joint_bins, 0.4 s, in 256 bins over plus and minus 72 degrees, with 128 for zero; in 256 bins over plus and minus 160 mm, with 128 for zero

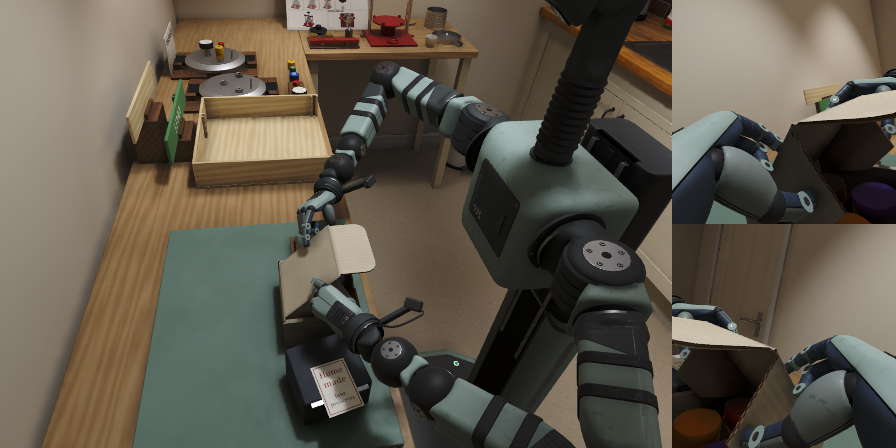R joints 98 66 56 127 -13 -2 -64, 436 -64 999, 0 80 -59, 78 37 50, 42, tips 12 2 105, 13 76 105, 5 36 62, -8 34 55. L joints 83 69 76 127 -4 -2 -67, 436 64 998, 1 -80 -60, -78 37 -50, 26, tips 12 -14 104, 13 -68 105, 6 -37 58, -9 -35 52. Torso joints 719. Base. Camera 534 580 1619, -15 -74 -66, -99 16 5

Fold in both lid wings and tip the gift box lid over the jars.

141 128 130 123 149 113 155 129 129 129 128 128 128 128 128 128 128 128 128 128 141 128 131 124 150 116 155 75 128 128 128 128 128 128 128 128 129 128 128 130 128 128 128 128
